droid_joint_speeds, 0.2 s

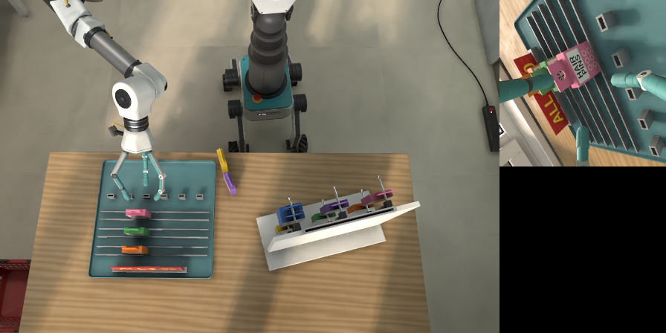R joints 93 85 -97 129 45 -62 -62, 618 -440 112, 64 -13 -76, -32 85 -41, 73, tips 0 -43 199, 37 21 199, -37 22 199. Torso joints 269. Base. Camera 890 -166 1139, -30 3 -95, 10 100 0

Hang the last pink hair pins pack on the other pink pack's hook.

[-0.20, -0.05, -0.09, -0.25, -0.25, 0.29, 0.09, 0.58, 0.000, 0.000, 0.000, 0.000, 0.000, 0.000, 0.000, 0.000, 0.000, 0.000, 0.000, 0.000, 0.00]
